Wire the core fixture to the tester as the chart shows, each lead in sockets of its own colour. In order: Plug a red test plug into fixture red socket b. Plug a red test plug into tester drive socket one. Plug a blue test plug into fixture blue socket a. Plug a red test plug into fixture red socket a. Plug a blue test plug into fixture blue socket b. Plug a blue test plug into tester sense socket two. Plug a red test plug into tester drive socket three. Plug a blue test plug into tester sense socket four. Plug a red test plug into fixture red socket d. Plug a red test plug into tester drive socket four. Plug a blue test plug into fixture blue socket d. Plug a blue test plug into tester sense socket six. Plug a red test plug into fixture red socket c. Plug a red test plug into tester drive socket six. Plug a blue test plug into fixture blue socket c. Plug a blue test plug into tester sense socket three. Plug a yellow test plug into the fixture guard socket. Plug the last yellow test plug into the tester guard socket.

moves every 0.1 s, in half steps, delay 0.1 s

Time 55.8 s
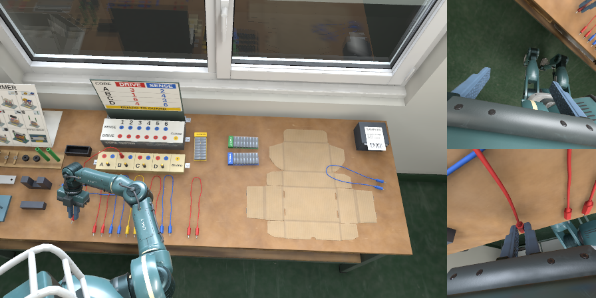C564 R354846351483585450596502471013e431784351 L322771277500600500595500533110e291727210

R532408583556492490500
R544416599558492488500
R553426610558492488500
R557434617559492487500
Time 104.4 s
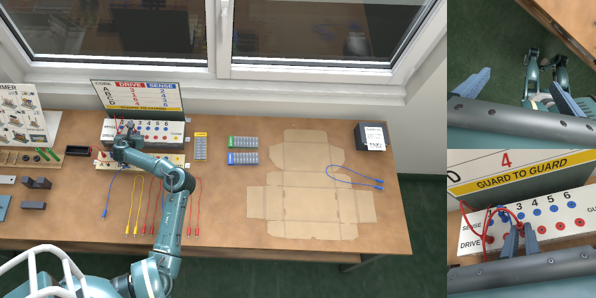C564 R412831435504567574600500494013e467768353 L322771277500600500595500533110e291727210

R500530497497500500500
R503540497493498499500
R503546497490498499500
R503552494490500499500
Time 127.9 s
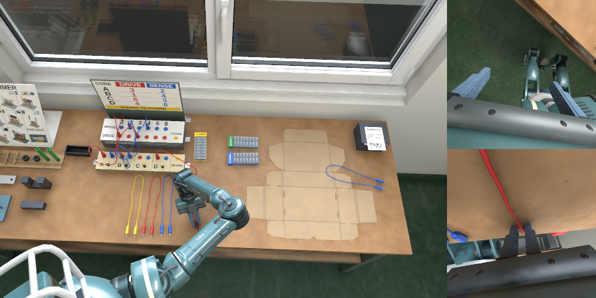C564 R477855340519574436596500528013e511775330 L322771277500600500595500533110e291728210

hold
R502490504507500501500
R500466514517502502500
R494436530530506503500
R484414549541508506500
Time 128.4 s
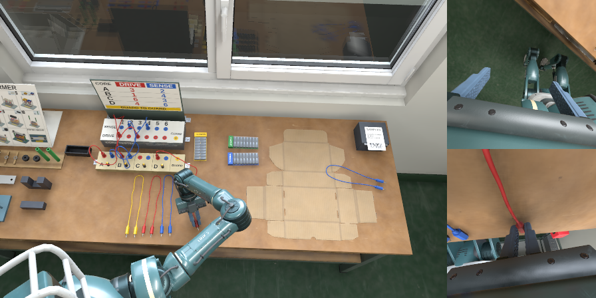C564 R477852341518578440596499528013e513774327 L322771278500600500595500533110e291728210

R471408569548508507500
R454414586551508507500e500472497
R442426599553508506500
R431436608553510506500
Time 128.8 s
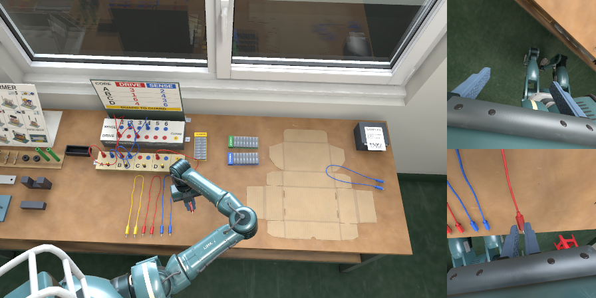C564 R471834355511594468598495521007e518770321 L322771277500600500595500533110e291727210

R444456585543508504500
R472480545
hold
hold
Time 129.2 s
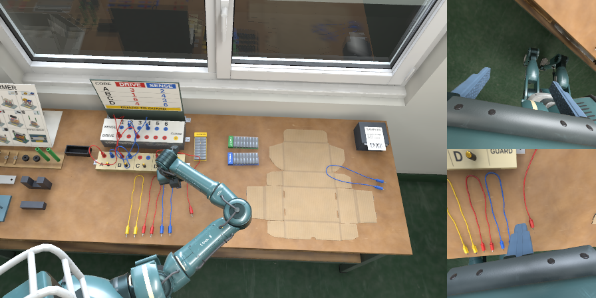C564 R460825372508600496599493514000e513766326 L322771277500600500595500533110e291727210

R506508503490500499510
R514516505477498498517
R520526505466496498500
R523534502459496497511
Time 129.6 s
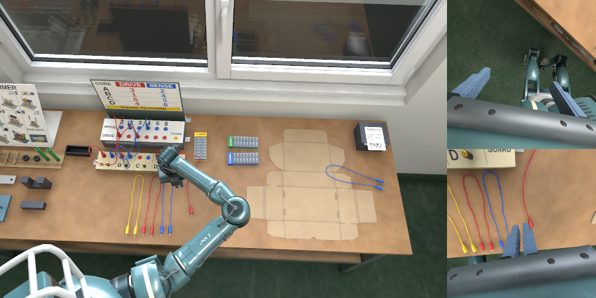C564 R462826372509599488599493515012e512766328 L322771277500600500595500533110e291727210

R523542497453496494500
R520546491450496494500
R515542484453496497500
R512536481459496497500
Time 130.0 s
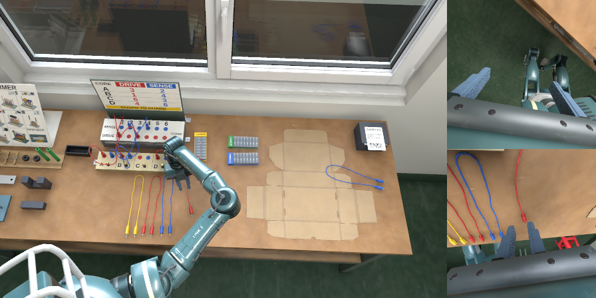C564 R467835372512588453598497520023e501770339 L322771278500600500595500533110e291727210

R509530481467498497500
R504522484476498496500
R503512491486498498500
R500504497
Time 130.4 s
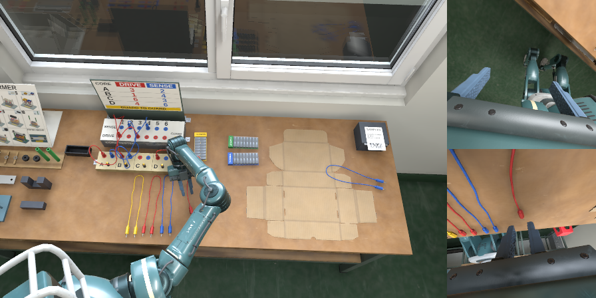C564 R468841368515576436597500522023e496773342 L322771278500600500595500533110e291727210

hold
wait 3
R499500501
hold
hold
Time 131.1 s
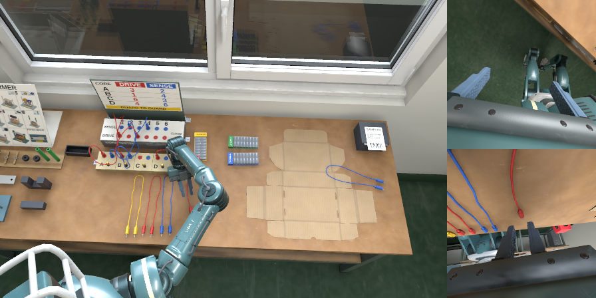C564 R468841368515574435597500523023e494774343 L322771277500600500595500533110e291727210

hold
R506520476500502500500
R511538453e532502481
R515546446
R510544454
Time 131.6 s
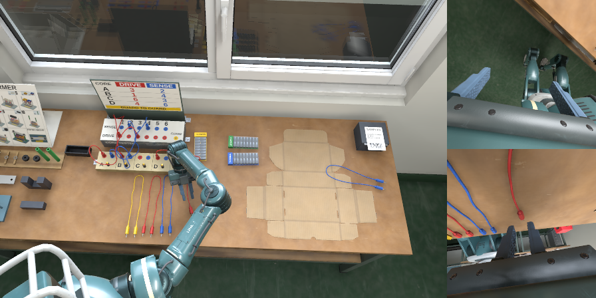C564 R469846362515574435598500522023e499775340 L322771277500600500595500533110e291727210

R508544466500502500500
R506540479
R504526490
hold
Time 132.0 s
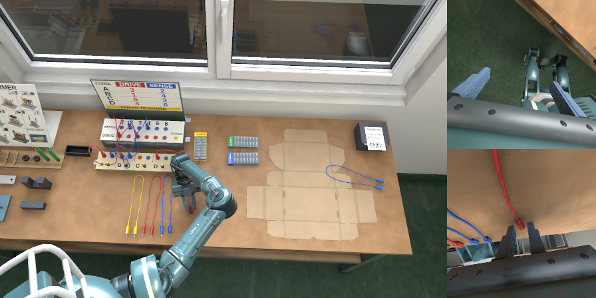C564 R471855355515574435598500521023e501777338 L322771278500600500595500533110e291727210

hold
hold
R500504500501500501477
hold
R499504499
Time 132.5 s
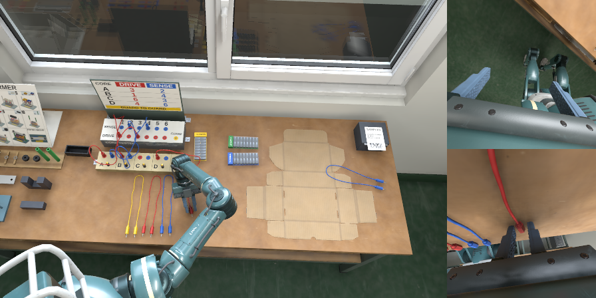C564 R471855356514575435598500521016e501777338 L322771277500600500595500533110e291727210

R497504497499500501500
hold
hold
R497490503507500501500
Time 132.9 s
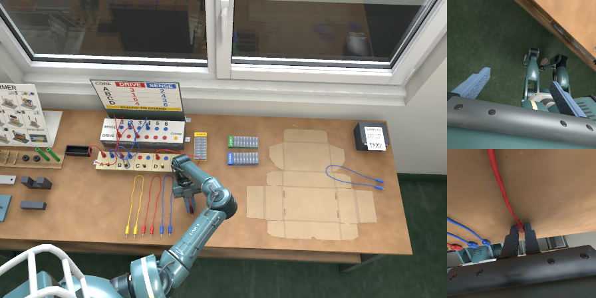C564 R471855355514574435598500521013e501777338 L322771277500600500595500533110e291727210

R498466514520502502500
R494434530535506503500
R486410547545508504500
R473402563554508504500
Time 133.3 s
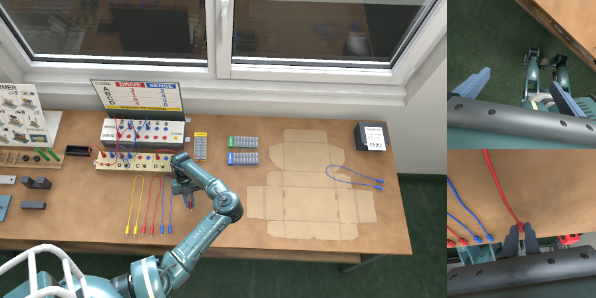C564 R470843361511588453598498518013e509772332 L322771277500600500595500533110e291727210

R460404578557508504500
R446412589560508504500e500466497
R438420598561508505500e483462512
R431430602561508505500e476470519
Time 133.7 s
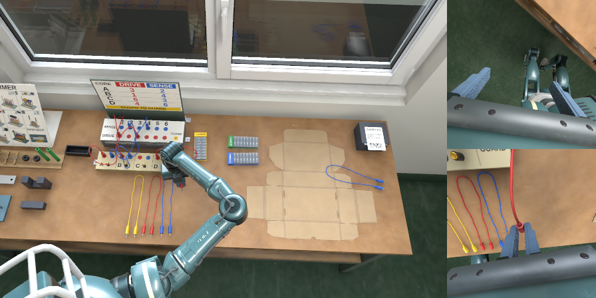C564 R459824379506600493599495510013e509765331 L322771278500600500594500533110e291727210

R427438607561508505500e467476526
R424450610561508505500
R420462614562508504500
R418476615561508505500
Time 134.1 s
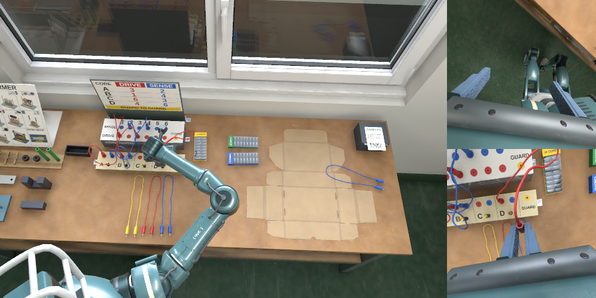C564 R446814399504595531600495503013e504761335 L322771277500600500595500533110e291727210

R417486617562508507500
R424498610555508506500
R431508597547506503500
R447532576533504503500e437522534
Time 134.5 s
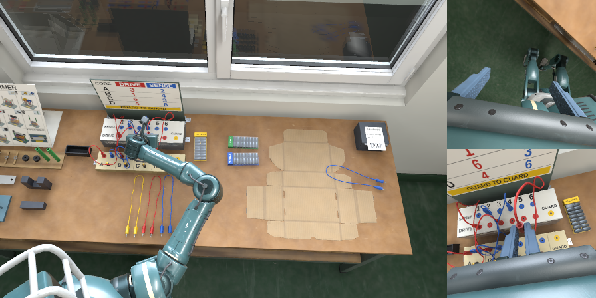C564 R429811423504575567600499495013e491761344 L322771278500600500595500533110e291727210

R468564555516502501500e453528524
R487582534e464534518
R498582520
R503560508500500500500
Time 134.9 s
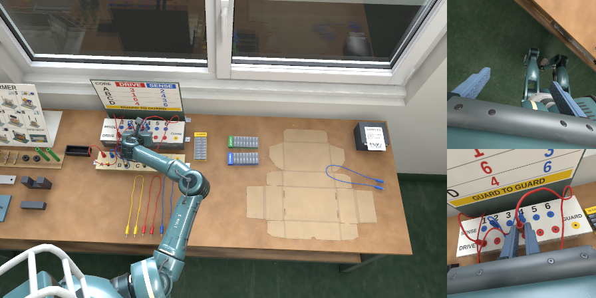C564 R422823433504567574600500494013e479766350 L322771278500600500595500533110e291727210

R503530503
hold
hold
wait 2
R499514499
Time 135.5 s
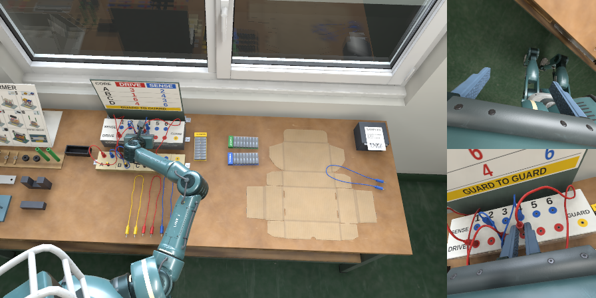C564 R423829434504567574600500494013e478770351 L322771278500600500595500533110e291727210

R496526499
R496530499
R499528499
R501532499497500500500
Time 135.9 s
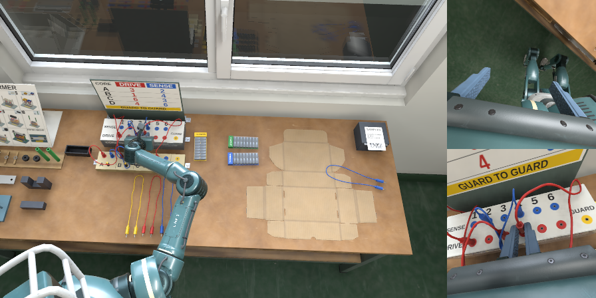C564 R422833434504567574600500494013e477772351 L322771278500600500595500533110e291727210

R504538496493500499500
R504544496490500499500
R505552494489500497500
R505546494
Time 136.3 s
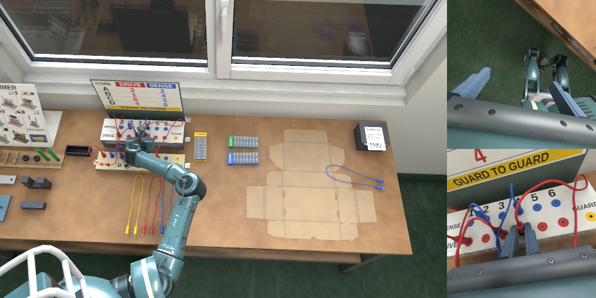C564 R422836434504567574600501494013e476774351 L322771277500600500595500533110e291727210

R505542494
R504528496493500499500
R503514497496500499500
R501508499497500500500
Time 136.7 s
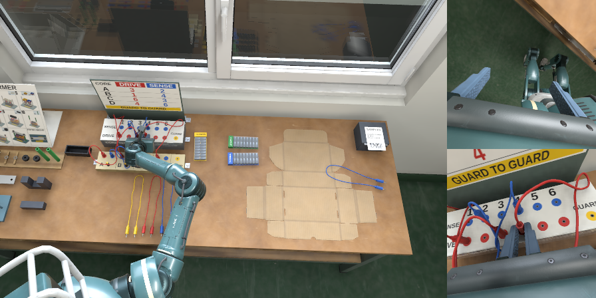C564 R422837434504566575600500494013e476774351 L322771277500600500595500533110e291727210

R501504499
R501502499
hold
hold
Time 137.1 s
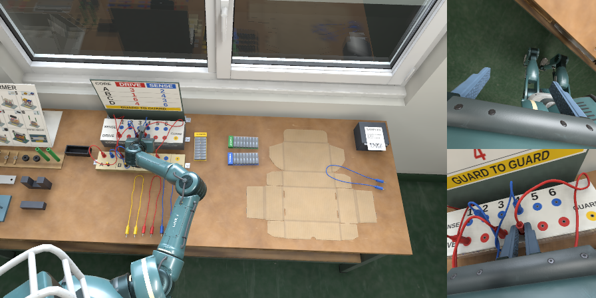C564 R422837434504567574600500494013e476774351 L322771278500600500595500533110e291727210

R501502499500500500510
hold
hold
hold
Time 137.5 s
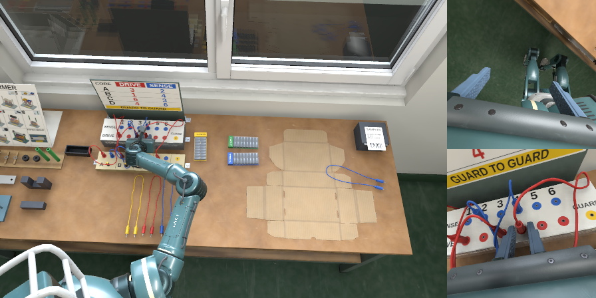C564 R422837434504567575600500494023e476774351 L322771278500600500595500533110e291727210

R498488490
R496470469
R496450446497500500500
R497436428492500500500
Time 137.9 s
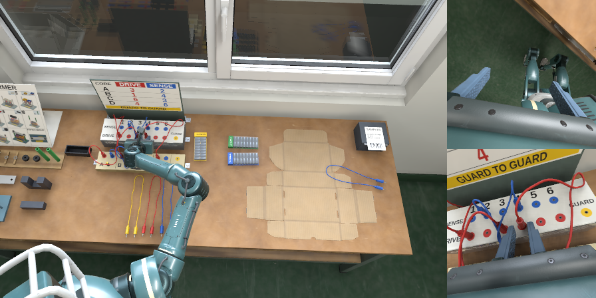C564 R422833429504567574600500494023e478773351 L322771278500600500595500533110e291727210

R499434417479500499500
R499438411460500501500
R504450405446498502500
R517466395442498500500
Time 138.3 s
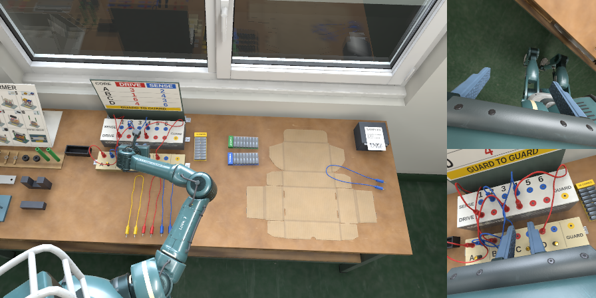C564 R422819409503583556600500495023e487762346 L322771277500600500595500533110e291727210

R528490389441498502500e533480479
R536514389441498502500
R541532393441498502500
R541542393439498500500
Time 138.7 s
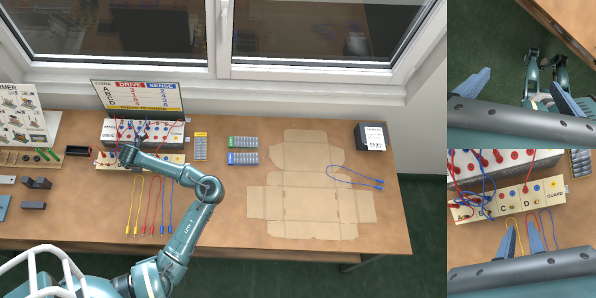C564 R427819389502597523600499496023e492760343 L322771277500600500595500533110e291727210

R541546396439498500500
R539548394441498502500
R537552397441498502500e524524487
R535554401442498500500
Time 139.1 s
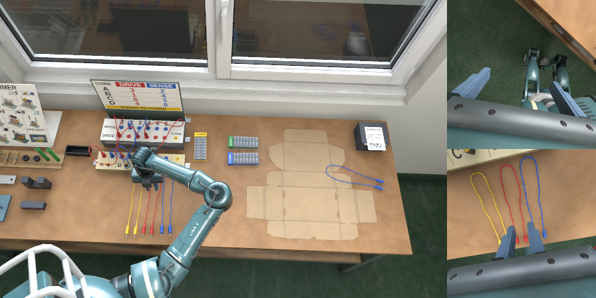C564 R437830365501597475600499499023e500767339 L322771277500600500595500533110e291727210

R530554410445498500500
R523556420446498502500
R517554436455498501500
R509548456463498501500
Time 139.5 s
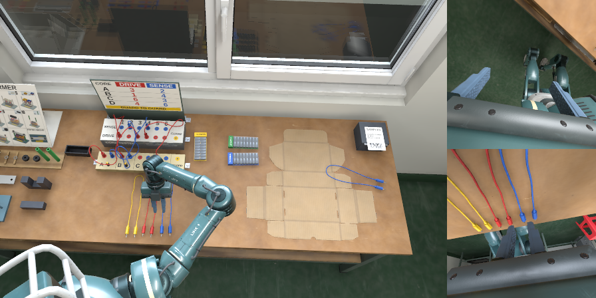C564 R442841348501581441600500501023e500774339 L322771278500600500595500533110e291727210

R502534474477500501500
R501516490490500499500
hold
R500500500500500500500
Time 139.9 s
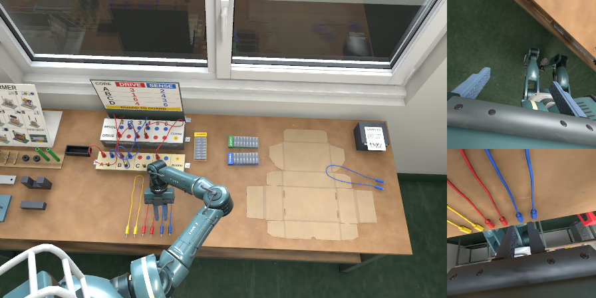C564 R443846344501574433600499501023e498777340 L322771277500600500595500533110e291727210

hold
R498506490
R496516475
R498526465
R498530468
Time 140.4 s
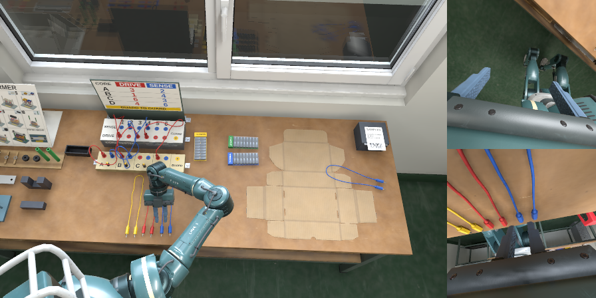C564 R442847342501574433600500501023e499778340 L322771278500600500595500533110e291727210

R499530477
R500532483
R500526489e494506503
R500512494501498501500e499496501
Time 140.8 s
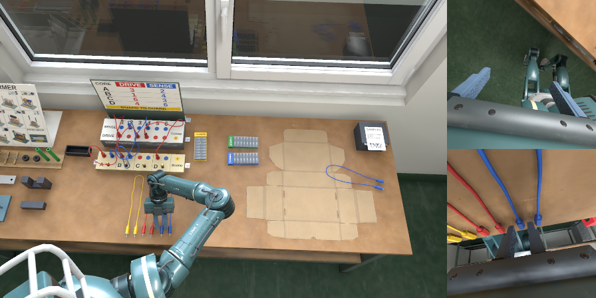C564 R442855336501574433600500501023e499781339 L322771278500600500595500533110e291727210

hold
R500504500
hold
R500504500500500500477
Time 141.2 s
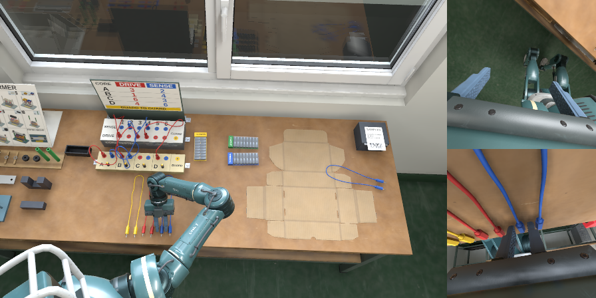C564 R442855336501574433600500502023e499780340 L322771277500600500595500533110e291727210

hold
hold
hold
hold
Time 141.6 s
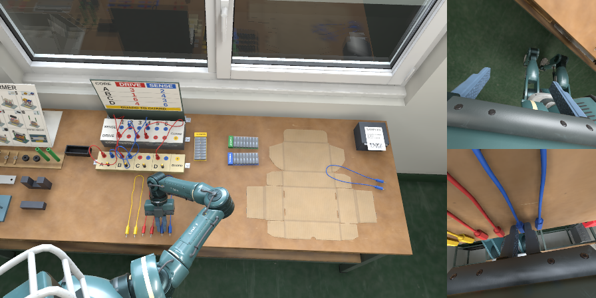C564 R442855336502574433600500502013e499780340 L322771277500600500595500533110e291727210

hold
R499494504506504500500
R499480510518506498500
R501458523534508493500
R501442537544512489500
R501438551551514487500
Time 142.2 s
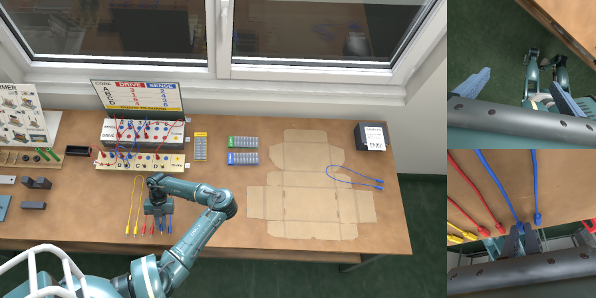C564 R442849339501585447600497497013e504775336 L322771277500600500595500533110e291727210

R502442565555514486500
R501450578558516486500
R500460591558516486500
R500472596558514486500e489476509
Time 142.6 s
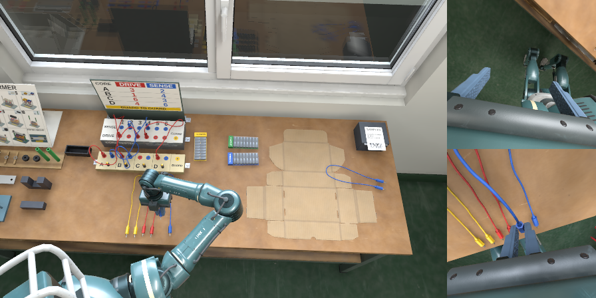C564 R442839351506597478598491485013e506770334 L322771277500600500595500533110e291727210

R501482600559514484500e479480516
R500486602559516484500e476484519
R500486602559516487500
R500484599559514487500
